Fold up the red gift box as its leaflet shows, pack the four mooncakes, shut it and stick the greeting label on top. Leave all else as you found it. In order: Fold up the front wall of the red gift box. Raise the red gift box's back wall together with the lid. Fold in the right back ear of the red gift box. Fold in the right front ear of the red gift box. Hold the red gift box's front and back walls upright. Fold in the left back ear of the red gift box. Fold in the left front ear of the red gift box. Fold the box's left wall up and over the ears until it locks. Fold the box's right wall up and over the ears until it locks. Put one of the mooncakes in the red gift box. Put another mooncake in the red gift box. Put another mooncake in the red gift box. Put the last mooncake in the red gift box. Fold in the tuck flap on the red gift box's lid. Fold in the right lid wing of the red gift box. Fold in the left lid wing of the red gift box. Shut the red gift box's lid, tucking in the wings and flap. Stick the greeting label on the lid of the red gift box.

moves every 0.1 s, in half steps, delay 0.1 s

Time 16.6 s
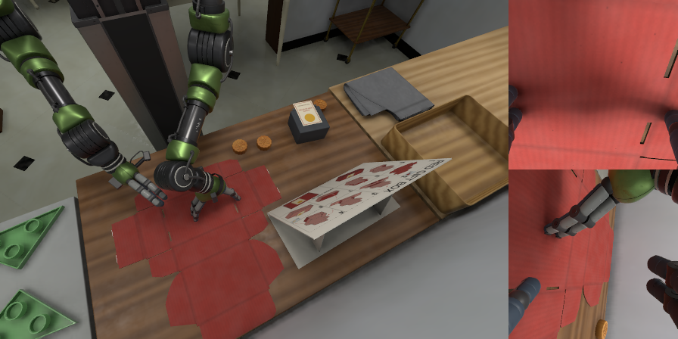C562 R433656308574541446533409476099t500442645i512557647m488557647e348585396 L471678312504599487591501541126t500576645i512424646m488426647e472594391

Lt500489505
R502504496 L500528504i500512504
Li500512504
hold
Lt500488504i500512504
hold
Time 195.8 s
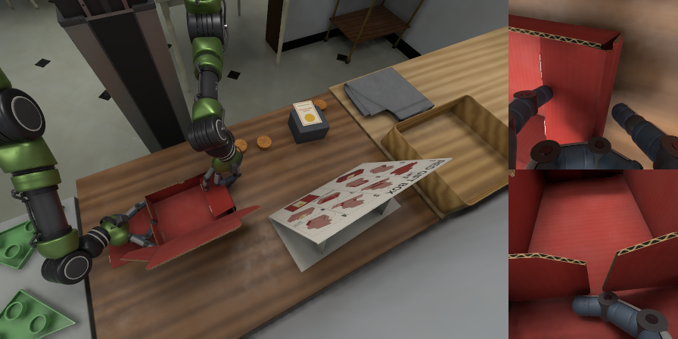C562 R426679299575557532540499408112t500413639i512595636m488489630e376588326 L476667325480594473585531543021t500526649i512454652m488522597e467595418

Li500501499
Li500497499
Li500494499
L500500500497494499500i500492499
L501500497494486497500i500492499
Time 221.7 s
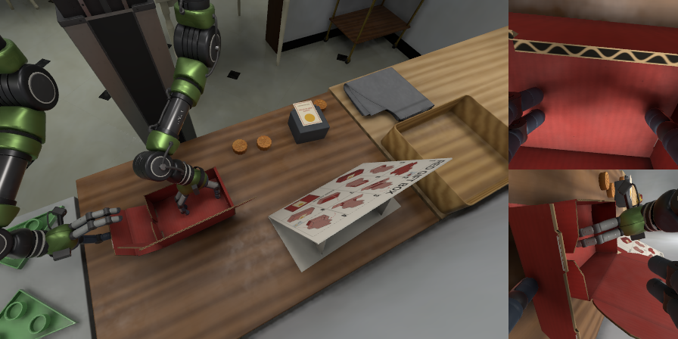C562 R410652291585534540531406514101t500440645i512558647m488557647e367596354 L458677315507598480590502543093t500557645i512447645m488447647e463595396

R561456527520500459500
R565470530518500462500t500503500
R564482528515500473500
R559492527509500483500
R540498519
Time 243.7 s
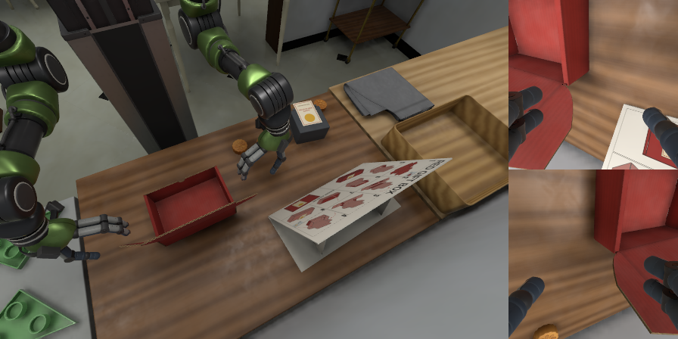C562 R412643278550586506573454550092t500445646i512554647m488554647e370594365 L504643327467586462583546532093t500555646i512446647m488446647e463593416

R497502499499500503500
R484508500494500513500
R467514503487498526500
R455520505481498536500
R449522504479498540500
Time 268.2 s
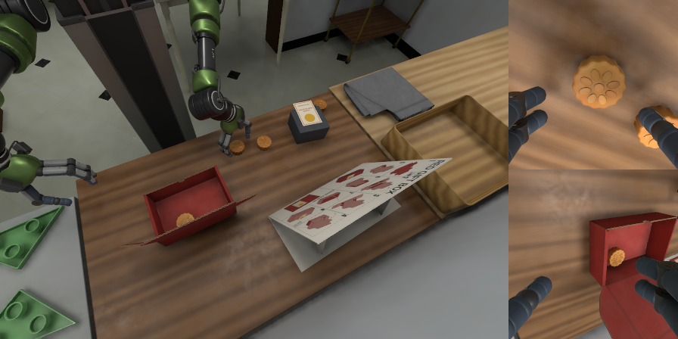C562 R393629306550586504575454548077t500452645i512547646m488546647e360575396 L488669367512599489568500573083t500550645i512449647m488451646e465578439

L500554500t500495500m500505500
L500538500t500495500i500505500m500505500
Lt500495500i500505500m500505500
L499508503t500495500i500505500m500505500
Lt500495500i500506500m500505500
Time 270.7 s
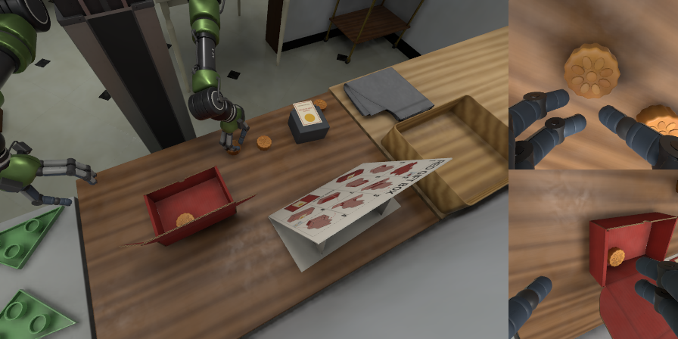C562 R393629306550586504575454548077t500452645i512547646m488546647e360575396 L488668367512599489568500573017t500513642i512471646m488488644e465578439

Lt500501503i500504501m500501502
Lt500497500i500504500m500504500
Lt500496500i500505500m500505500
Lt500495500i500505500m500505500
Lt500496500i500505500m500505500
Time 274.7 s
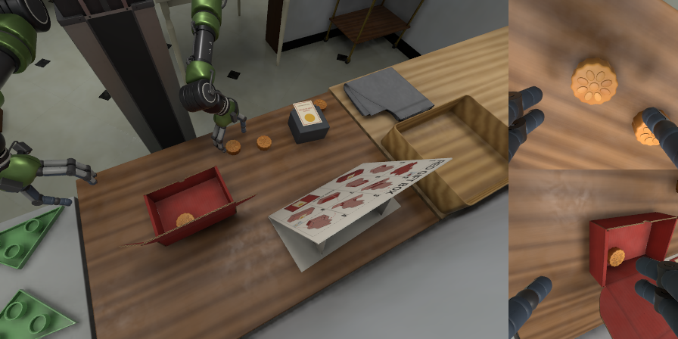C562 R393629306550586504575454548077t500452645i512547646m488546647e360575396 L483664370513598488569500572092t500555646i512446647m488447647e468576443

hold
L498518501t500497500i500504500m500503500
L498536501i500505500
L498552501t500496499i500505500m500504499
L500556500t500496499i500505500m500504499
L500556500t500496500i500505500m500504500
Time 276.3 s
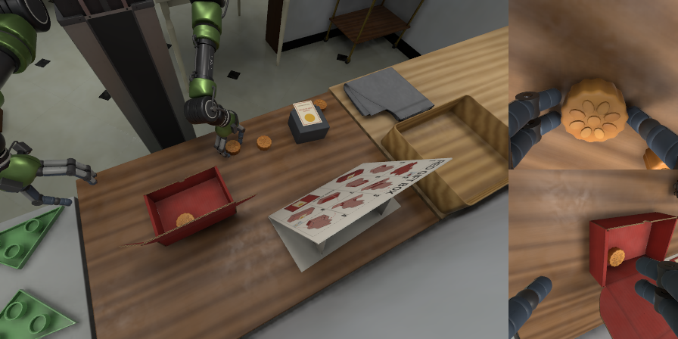C562 R393629306550586504575454548077t500452645i512547646m488546647e360575396 L483678370512599488569500572056t500537645i512463646m488464646e468578437

Lt500499500i500505500m500505500
Lt500498500i500502500m500501500
Lt500493498i500505499m500504499
Lt500487498i500508499m500507499
L498498501t500487497i500509498m500509498
L498484501i500510498m500510498
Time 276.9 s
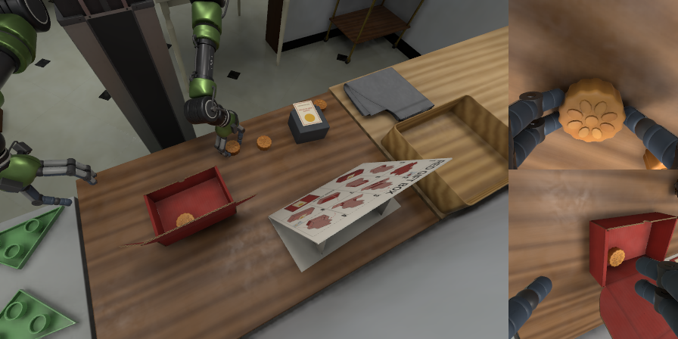C562 R393629306550586504575454548077t500452645i512547646m488546647e360575396 L483678370512599488569500572049t500533645i512466646m488467646e468578437

L498470501
L500458500t500489498
L500454500m500510498
L500452500
L500454500
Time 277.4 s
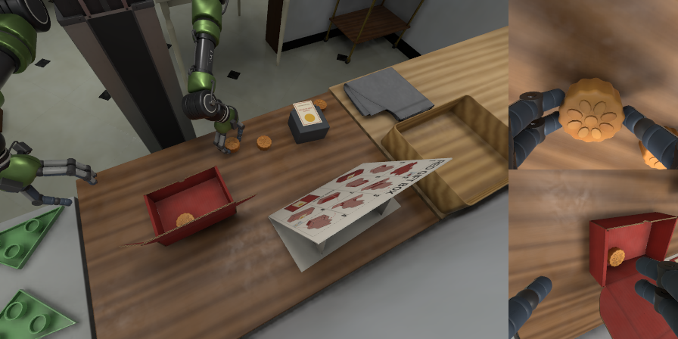C562 R393629306550586504575454548077t500452645i512547646m488546647e360575396 L483671370512599488569500572048t500532645i512466646m488467646e468577440

L501466502
hold
L500492500
hold
hold
L504468486500504500500
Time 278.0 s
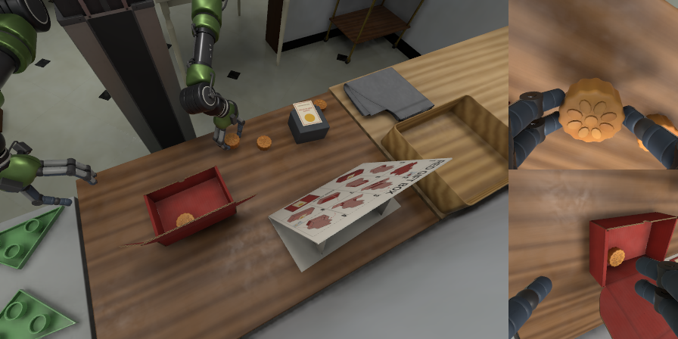C562 R393629306550586504575454548077t500452645i512547646m488546647e360575396 L483666370512599488569500572048t500532645i512466646m488467646e468577442

L511438471500508500500
L521420440499516498500
L529424410499522498500
L531444384496528498500
L528462367496532498500
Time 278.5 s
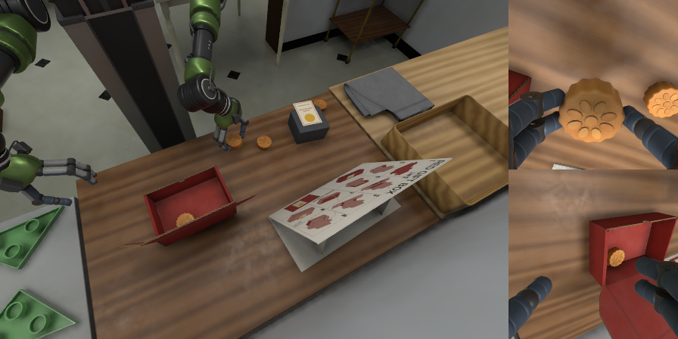C562 R393629306550586504575454548077t500452645i512547646m488546647e360575396 L486655360512598487575500566048t500532645i512466646m488467646e467577440

L523478358495534496500
L517488355493534495500
L495492365494530497500
L469496377495522496500
L435496394496514498500
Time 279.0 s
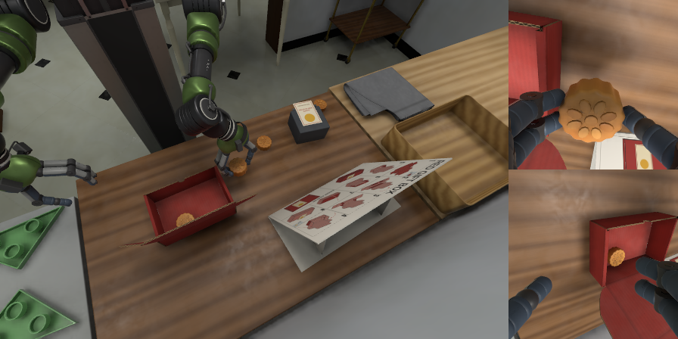C562 R393629306550586504575454548077t500452645i512547646m488546647e360575396 L489652333510598481588500548048t500532645i512467646m488467646e466581422

L411498408
L395500417
L391504421
L407522433501500502500
L431544447504500502500
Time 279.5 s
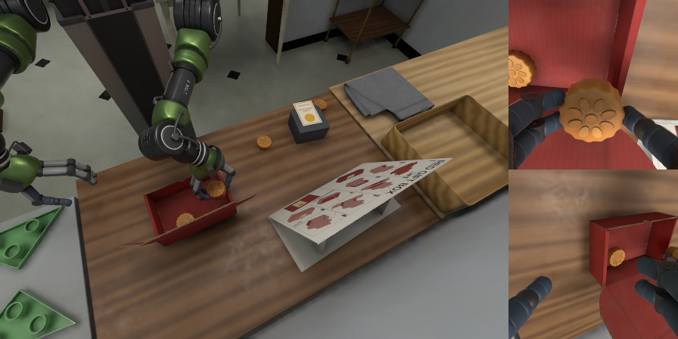C562 R393629306550586504575454548077t500452645i512547646m488546647e360575396 L472652315511597480590500545048t500532645i512467646m488468646e465581403

L461572467505500504500
L484590479507500505500
L497594490
L503588494505500504500
L503574498
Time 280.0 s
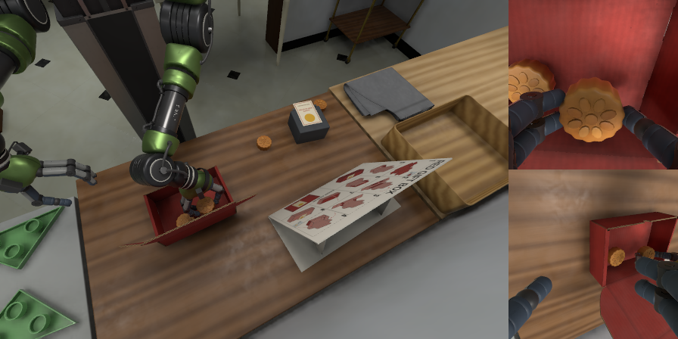C562 R393629306550586504575454548077t500452645i512547646m488546647e360575396 L465667308509598484589500545048t500532645i512467646m488468646e461578388

L502560499
L499538503
hold
hold
hold
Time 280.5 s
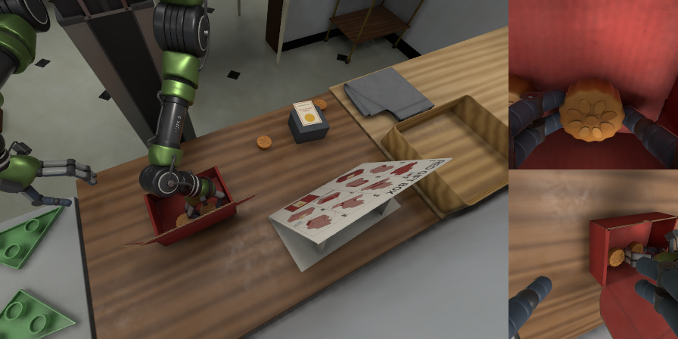C562 R393629306550586504575454548077t500452645i512547646m488546647e360575396 L465677308508598484590500545048t500532645i512467646m488468646e460576381

hold
Lt500491499i500507499m500507499
Lt500497500i500502500m500502500
Lt500501500i500499500m500499500
Lt500502500i500498500m500498500
Lt500503500i500497500m500497500
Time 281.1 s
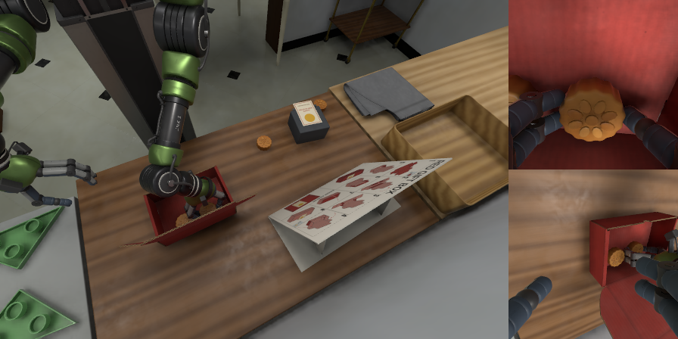C562 R393629306550586504575454548077t500452645i512547646m488546647e360575396 L465677308508598484589500545050t500534645i512466646m488467646e460576381

Lt500504500i500496500m500496500
L501500502t500512500i500487500m500487500
Lt500519500i500479500m500477499
Lm500476498
Lt500510500i500486500m500486499
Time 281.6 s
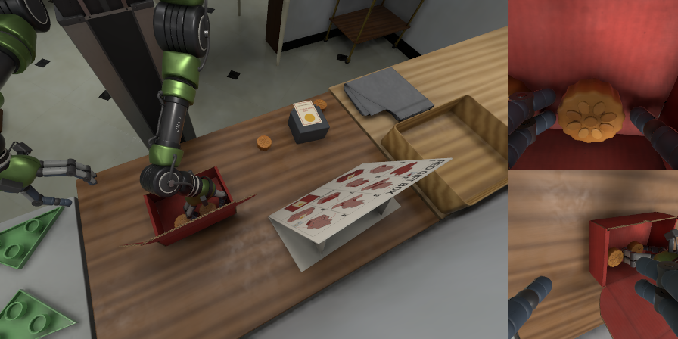C562 R393629306550586504575454548077t500452645i512547646m488546647e360575396 L465677308507598484590500545075t500546646i512454646m488454647e460576381

Lt500506500i500492500m500497500
Li500500501m500504501
Lt500502500i500504500
Lt500496500i500504500m500505501
L499494503t500490500i500507501m500507501
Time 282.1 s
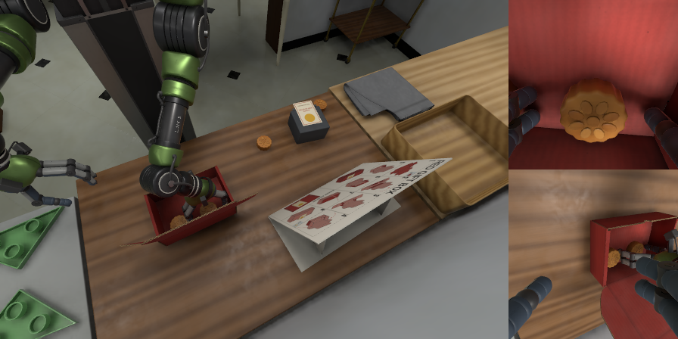C562 R393629306550586504575454548077t500452645i512547646m488546647e360575396 L465677308508598484590500545097t500557646i512442647m488444646e460576380

L498472501t500485500i500509501m500510501
L496444500t500490500i500509500
L492412502496500498500t500508499i500498499m500496499
L491394508494500497500m500493499
L502392520493500495500
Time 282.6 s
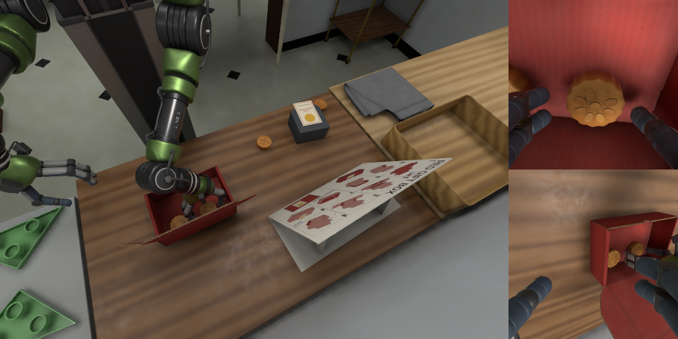C562 R393629306550586504575454548077t500452645i512547646m488546647e360575396 L465670308508598484590500545077t500546646i512452647m488452647e460577385

L521404534494500497500t500503500i500497500
L556432554495500498500
L589458572
L615476585
L623484591499498498500
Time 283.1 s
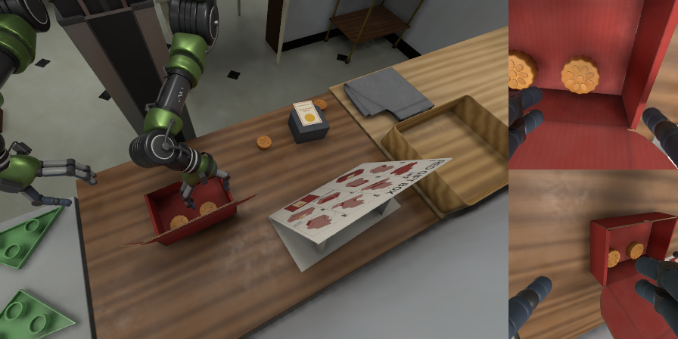C562 R393629306550586504575454548077t500452645i512547646m488546647e360575396 L470654314509598480590501545092t500555645i512446647m488446646e464581401

L614488596501492497500
L601492601502482499500
L584496608503472501500
L570500612503462501500
L561502615504456502500
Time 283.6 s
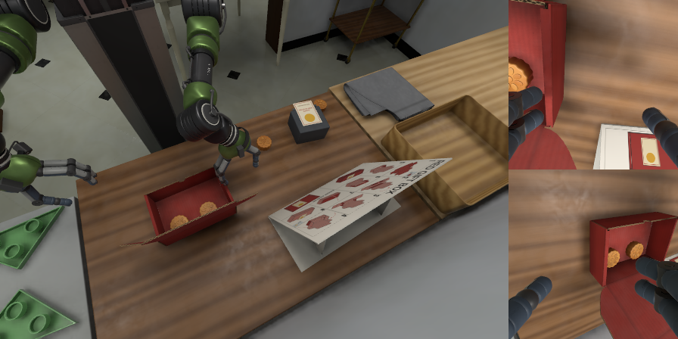C562 R393629306550586504575454548077t500452645i512547646m488546647e360575396 L492652333510598481586501551092t500555645i512446647m488446646e466581419

L557504617505452502500
L556508615505450502500
L552514613505450502500
L547526607503452501500
L539540602503454501500
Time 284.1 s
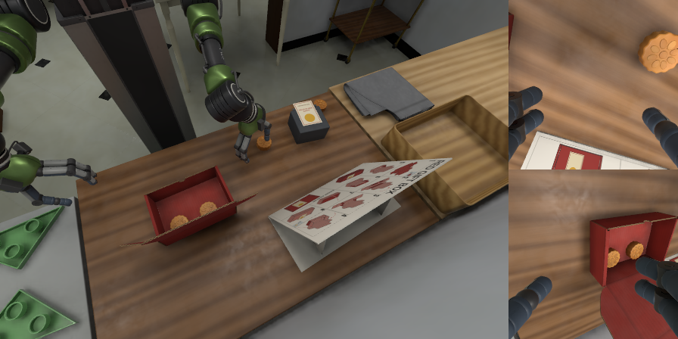C562 R393629306550586504575454548077t500452645i512547646m488546647e360575396 L504653355513598487566501575092t500555645i512446647m488446646e461580430

L535554598502456499500
L529562587502460499500
L520550564502472499500
hold
hold
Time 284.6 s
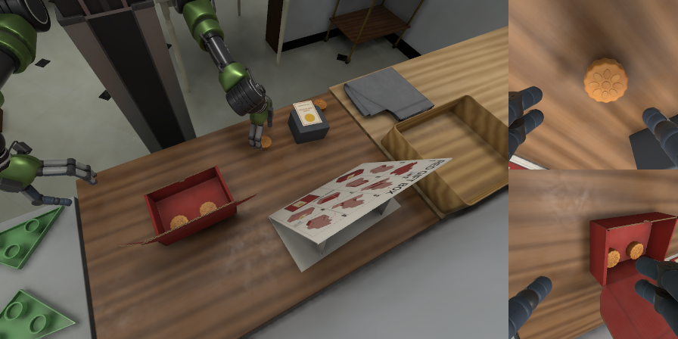C562 R393629306550586504575454548077t500452645i512547646m488546647e360575396 L511662373515599492543500590092t500555645i512446647m488446646e455579432

hold
hold
hold
L500518500t500495500i500505500m500505500
L501536502
L501552502t500495500i500505500m500505500
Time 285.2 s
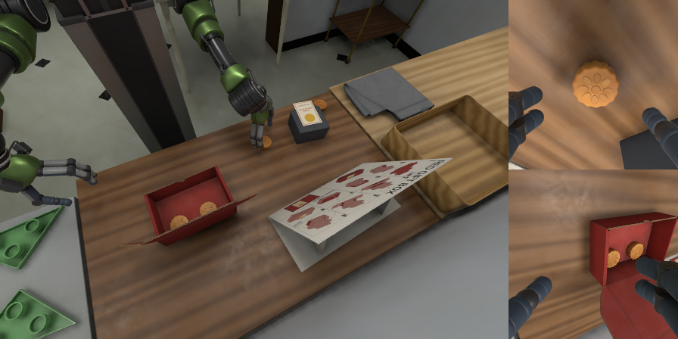C562 R393629306550586504575454548077t500452645i512547646m488546647e360575396 L512664375516598493540500592090t500554645i512447647m488447646e454579432

L501556502t500495500i500505500m500505500
L501556502t500495500i500505500m500505500
L500552500t500495500i500505500m500505500
L500538500t500495500i500505500m500505500
L500522500t500495500i500505500m500505500
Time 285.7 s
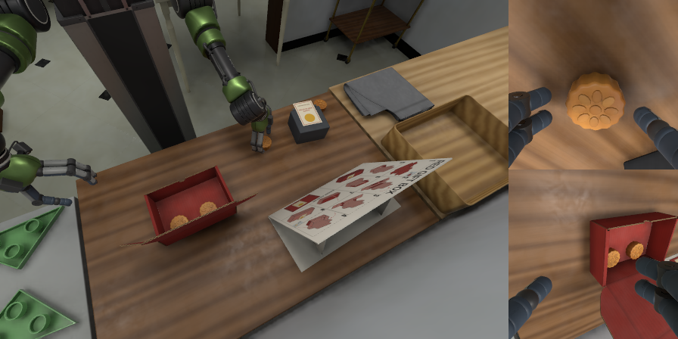C562 R393629306550586504575454548077t500452645i512547646m488546647e360575396 L512675375516599493540500591074t500546645i512455647m488455646e457580428

Lt500495500i500505500m500505500
Lt500495500i500505500m500505500
Lt500495500i500505500m500505500
Lt500495500i500505500m500505500
Lt500495500i500505500m500505500
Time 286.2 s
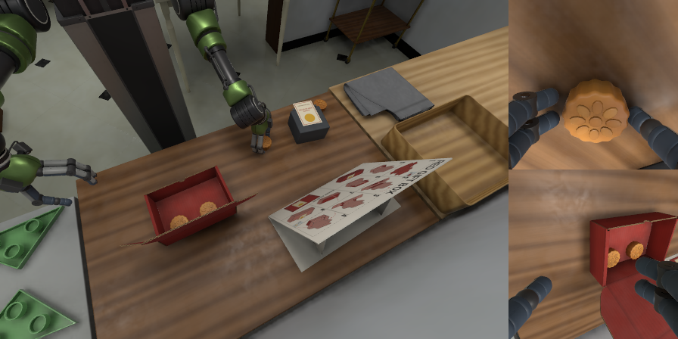C562 R393629306550586504575454548077t500452645i512547646m488546647e360575396 L512678375516598493540500591060t500538645i512461647m488462646e457580427

Lt500495500i500505500m500505500
Lt500495500i500505500m500505500
Lt500501500i500505500m500499500
Lt500497500i500502500m500502500
Lt500492498i500505499m500506499
Lt500486497i500508498m500510498
L498498501i500509498
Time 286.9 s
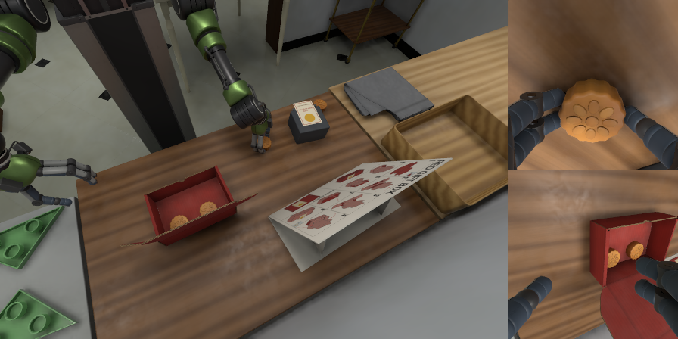C562 R393629306550586504575454548077t500452645i512547646m488546647e360575396 L512677375516598493540500591051t500534646i512466647m488466647e457580427

L498486501i500510498m500510498
L498470501
L500458500
L501452502
L501452502
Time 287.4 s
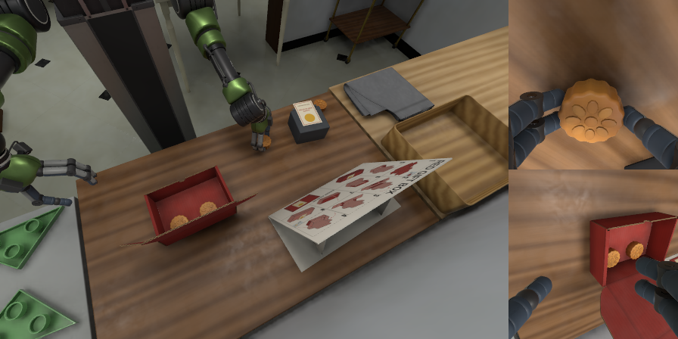C562 R393629306550586504575454548077t500452645i512547646m488546647e360575396 L512674375516598493540500591048t500532645i512467646m488467646e457580429

L499454503
L498466501
hold
hold
hold
